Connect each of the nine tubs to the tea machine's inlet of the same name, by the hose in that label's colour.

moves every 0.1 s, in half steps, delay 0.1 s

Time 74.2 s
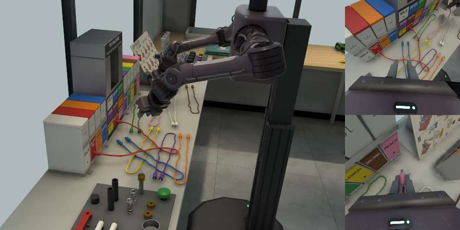C526 R484688735460582541571500570014e581614742 L481650560464574557584501554024e571570490

R508498533500464500500
R506502532500464500500
R499506532500462500500
R488514528500462500500
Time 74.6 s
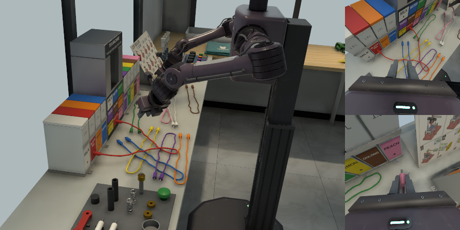C526 R485688742450582529549499587014e588603747 L481650559464574557584501554024e571570490

R471528520499464502500
R455538512499466502500
R455534508500474500500
R467524503500484500500
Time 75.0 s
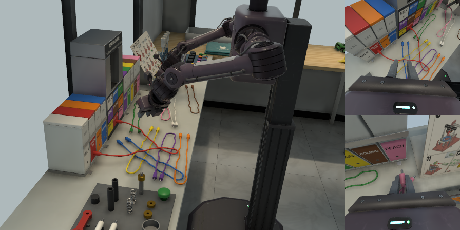C526 R479694747444582513523500597014e587605746 L481650560463574557584501554024e571570490

R486512501500492500500
hold
hold
hold
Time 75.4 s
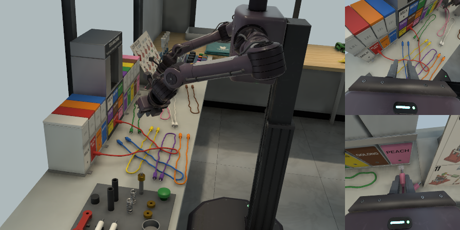C526 R474698747443582509515500599014e583609744 L481650560464574557584501554024e571570490

R485498498501500503500
R471498498502498504500
R469496500
R476498501
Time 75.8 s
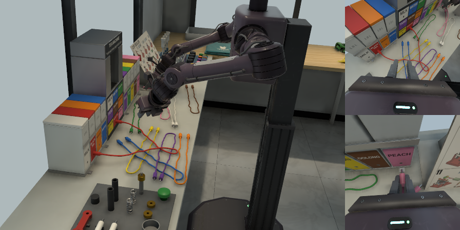C526 R471698747442581509515500599014e581611743 L481650560463574557584501554024e571570490

R477498502
R479498504
R477498502499500502500
R471496505500502504500
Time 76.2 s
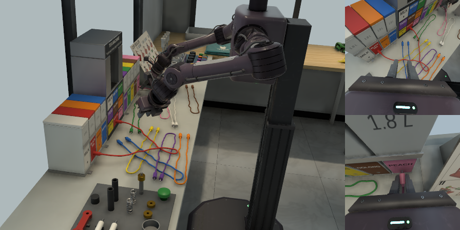C526 R466698748442581509515499599014e577613741 L481650560463574557584501554024e571570490

R465496507500502507500
R457496509501500510500
R457496509
R459496510501502510500
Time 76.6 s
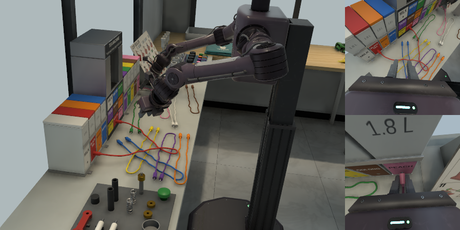C526 R465698748442581509514500599014e574614740 L482649559463574557585501553024e570570490

hold
hold
R463496507499502502500
R465496507498500492500
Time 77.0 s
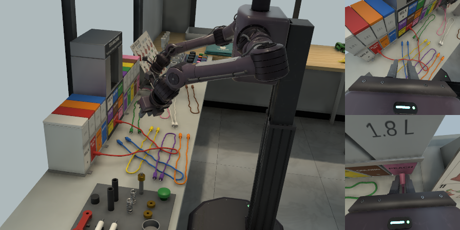C526 R464698748443581509514499599014e574615740 L482649559463574557584501554024e570571490

R465496507499498494500
R471496505500500500500
R469496504500502504500
R469498504500504507500
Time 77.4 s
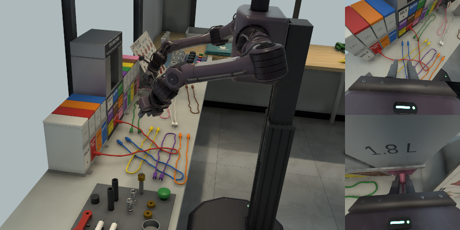C526 R464697748450586508514499599014e569614738 L482649559463574557584501554024e570570490

R469498504501506510500
R469498504502504513500
R469498504501500514500
R468498506501498517500
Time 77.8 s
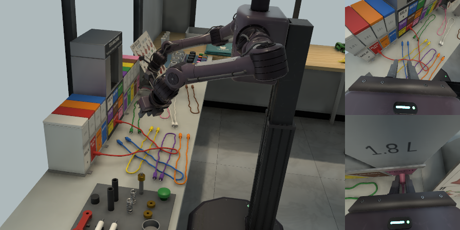C526 R464697748449586509516499599014e569615738 L482649559463574557584501554024e570570490

R468498506501498517500
R468498506502498515500
R468498506501500510500
R469498504500502504500
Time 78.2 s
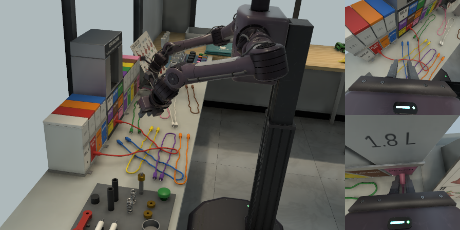C526 R464698748446583509514499599014e572615739 L482649559463574557584501554024e570570490

hold
hold
hold
R487498502500500504500
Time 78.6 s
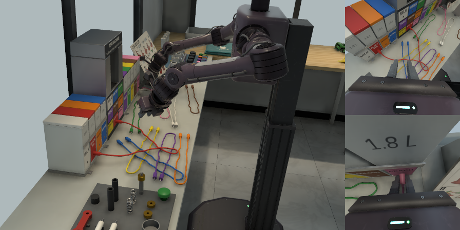C526 R464698748447584509515499599014e571615739 L482649559463574557584501554024e570570490

R503498499499500502500
R506498499e506490509
R504498498500500500500
L506498499500500500500
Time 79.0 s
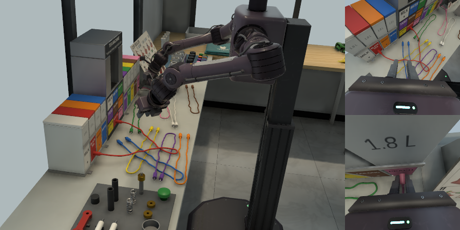C526 R464698748447584508515499599014e572613740 L480650559464574557584500554024e570571490

hold
L503498499
hold
hold
R506498499499500502510
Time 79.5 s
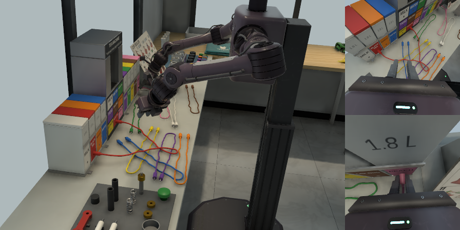C526 R464698748447584509515499599014e572613740 L481650560464574557584500554024e571570490

hold
R506498499500500500500
hold
hold
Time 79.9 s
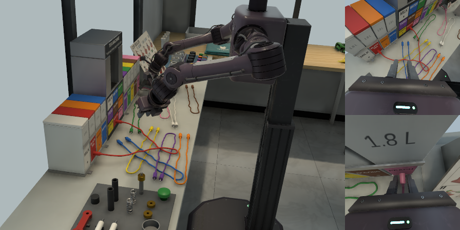C526 R464698748447584508515500599024e573613740 L481650560464574557584500554024e571570490

hold
R513486498
R528468496
R548446494
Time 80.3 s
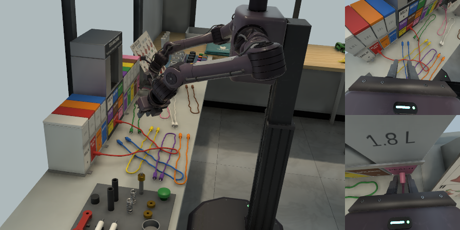C526 R465697748447584508515500599024e574612741 L481650560464574557584500554024e571570490

R562432491500504500500
R564434492499514497500
R557448495499526494500
R538472500498532492500
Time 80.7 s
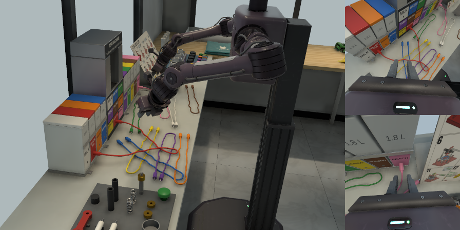C526 R477684746448585511520499598024e585602747 L481649560464574557584500554024e571570490

R521494504496534491500
R512506503495536492500
R511508505497536493500
R511508505495536492500
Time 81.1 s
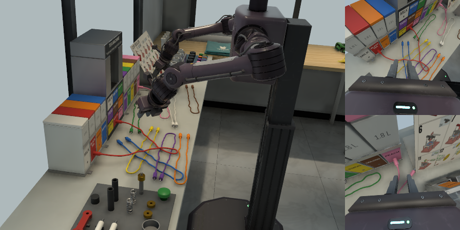C526 R483681747457588521544500590024e585601747 L481650559464574557584500554024e571570490

R512508503495536492500
R512508503494536494500
R512510503494534494500
R511516502496534495500
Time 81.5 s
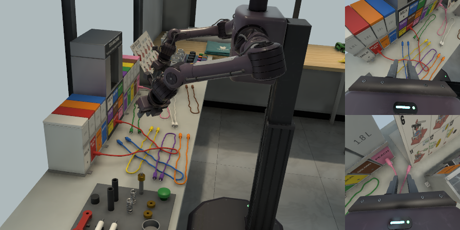C526 R485683748469591528567500574024e579607745 L481650560464574557584500554024e571570490

R509524501496536495500
R509536501497536498500
R507546500498534499500
R507542500500526500500
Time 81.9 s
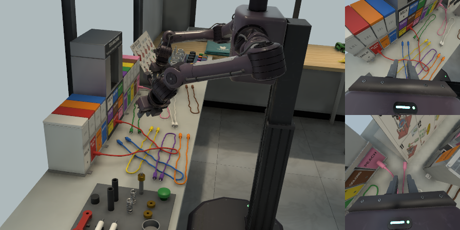C526 R486689748480593532584500554024e574612741 L481650560464574557584500554024e571570490

R504530500500516500500e483510490
R504514500500508500500
hold
hold
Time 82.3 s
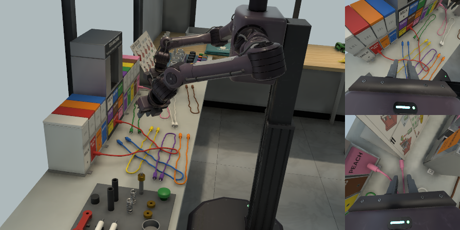C526 R487696748485593534591500541024e571615738 L481650560464574557584500554024e571570490

hold
R502508501500496500500
R501518503500492500500
R503532502500488500500
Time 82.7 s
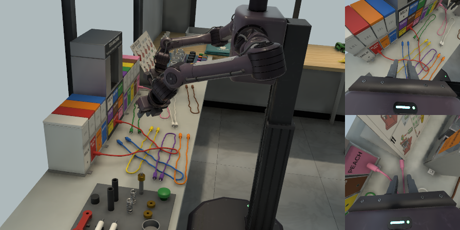C526 R487697748484593534590499543024e571615738 L481650559464574557584500554024e571570490

R503540502499488502500
R504540500499492502500
R503532499
R501522498
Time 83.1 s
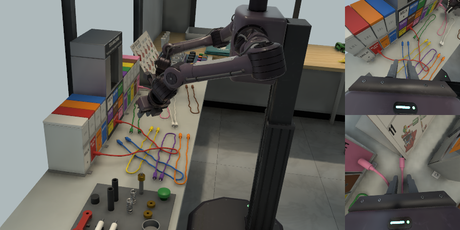C526 R487705749482593532587500549024e572617738 L481650560464574557584500554024e571570490

R502514501
hold
R503502499
hold
hold
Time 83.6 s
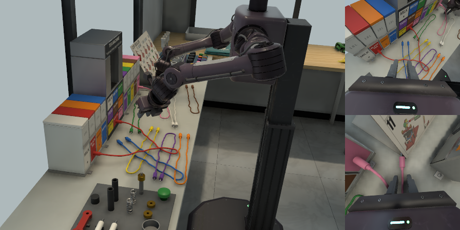C526 R487708749481593533587500549024e572618737 L481650559464574557584500554024e571570490

R503502499500500500476
hold
hold
hold
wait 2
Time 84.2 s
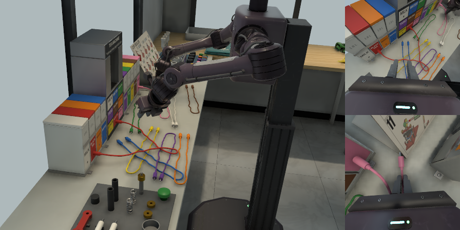C526 R487708749482593533587500549005e572618737 L481650559464574557584500554024e571570490

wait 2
R502492501
R503484495
R517478473500502500500
R533482450500506500500
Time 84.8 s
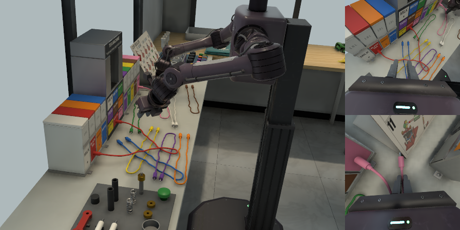C526 R487706748481593533587500549005e572618738 L481650560464574557584500554024e571570490

R545492450500516500500
R547504466500524500500
R532514482500516500500
R512516496500506500500
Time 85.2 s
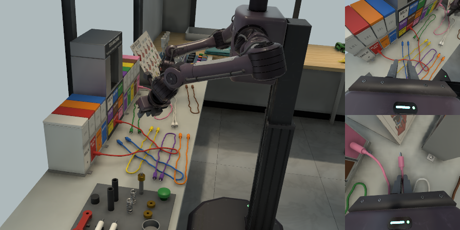C526 R496705739485593535592500539005e576619738 L481650559464574557584500554024e571570490

R503510499
hold
hold
hold
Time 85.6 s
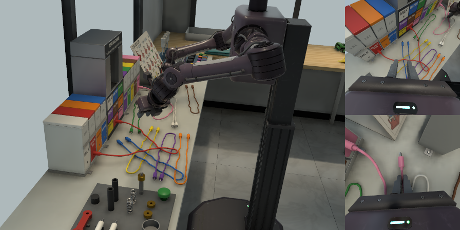C526 R497707738486593535593500537005e577620738 L481650560464574557584500554024e571570490

R502498501500500500523
hold
hold
hold
hold
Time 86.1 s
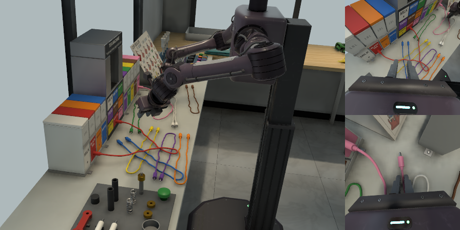C526 R497707738486593535593500537017e576620738 L481650559464574557584500554024e571570490

hold
hold
hold
R502484501500500500496
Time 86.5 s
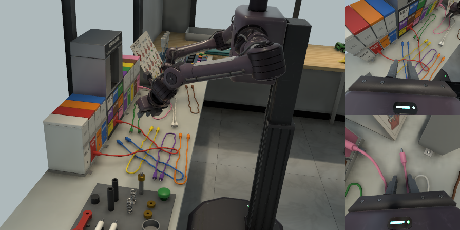C526 R497707738486593535593500537028e576620738 L481650559464574557584500554024e571570490

R501466503
R498442508503498502500
R498426518508498502500e498472515
R495426539517498506500
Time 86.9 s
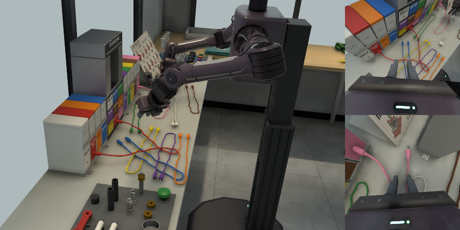C526 R497698739485592536593500538024e577618739 L481650560464574557584500554024e571570490

R489442556524496510500
R489482556523492509500
R492518544518492509500
R497534524511494505500
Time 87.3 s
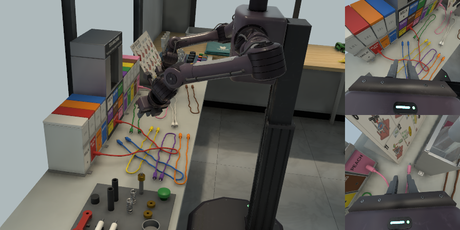C526 R494690750478584549591500541024e579611743 L481650559464574557584500554024e571570490

R500530507503494502500
R502518501
hold
hold
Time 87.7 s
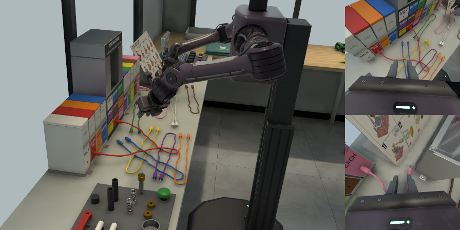C526 R494695753475582551590500544024e581611743 L481650560464574557584500554024e571570490

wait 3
R501500498
hold
hold
R503498499
hold
hold
R504502505500506500500
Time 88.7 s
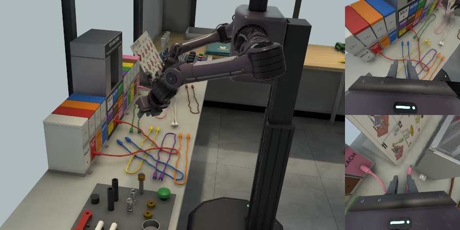C526 R494695752475582551590500544024e581611743 L481650560464574557584500554024e571570490

R506506513500510500500
R509512524502518501500
R512520533502526501500
R515526533500526500500
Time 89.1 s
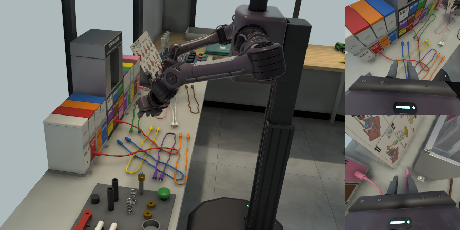C526 R495698756480582554594500534024e580613742 L481650559464574557584500554024e571570490

R513530529501522498500
R508532517501514498500
R502532504
R502524501
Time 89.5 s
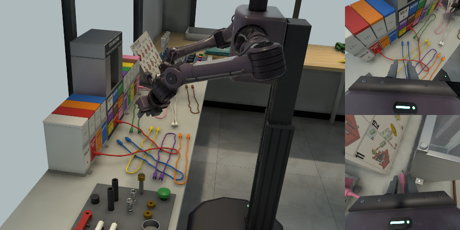C526 R497705761489582556598499521024e577617739 L481650559464574557584500554024e571570490

R502514501
hold
hold
R502502501
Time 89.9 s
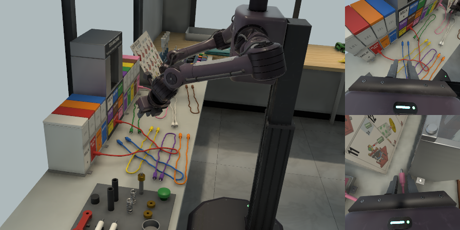C526 R497707761489582557598499521024e576619738 L481650559464574557584500554024e571570490

hold
R502502501499500502476
hold
hold
hold
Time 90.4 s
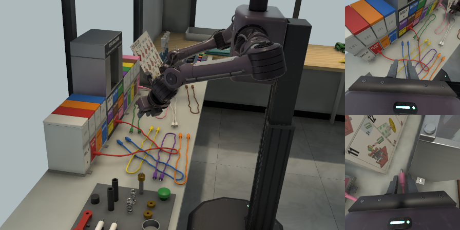C526 R497707761488582556598500521024e577619738 L481650559464574557584500554024e571570490

hold
hold
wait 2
R505482496
R505460489
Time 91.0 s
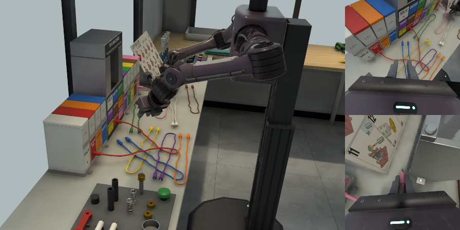C526 R497707761488582556598500521014e577619738 L481650559464574557584500554024e571570490

R501432472502498501500
R499418452501494498500
R491432426501484498500e502532482
R482456407500476500500e505556465
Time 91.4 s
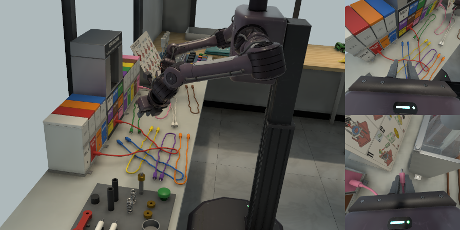C526 R497695755486582556597500524014e578617739 L481650560464574557584500554024e571570490

R478478395500472500500e504562455
R473492392500470500500e500556455
R472500389500468500500e499544460
R474500390500468500500e489526472
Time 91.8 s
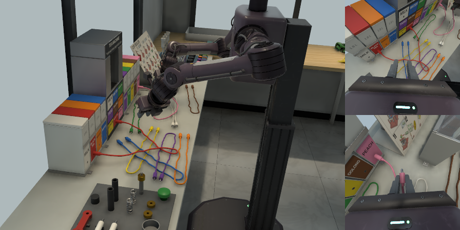C526 R492689733476582552590500543014e580629731 L481650559464574557584500554024e571570490

R474500390500468500500e476512483
R473498392499468502500e466506486
R474500390499468502500e462502486
R474500390500468500500e458500484
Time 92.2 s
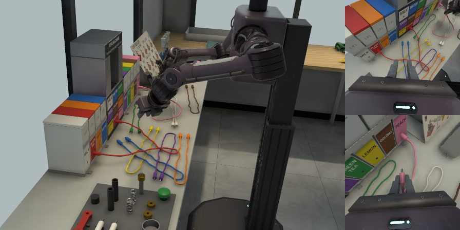C526 R486689709464581545577499564014e576634726 L481650559464574557584500554024e571570490

R474500390500468500500e453498481
R476500391499468502500e450494481
R476500391497468501500e448494477
R475502393498468499500e444492473
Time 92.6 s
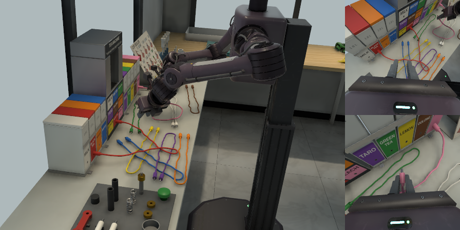C526 R480689685453581535560499580014e566634722 L481650559464574557584500554024e571570490

R469508398500466500500
R460516409500464500500
R450528436497462501500
R442538464497464501500
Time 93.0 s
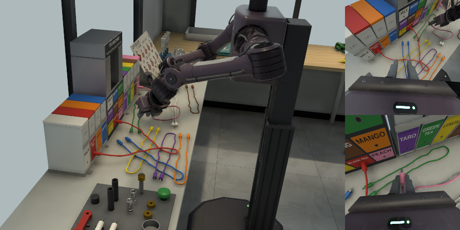C526 R472691662446581523537498593014e553630716 L481650559464574557584500554024e571570490

R450536490497472501500
R466526502497482501500
R482512506499492502500
hold
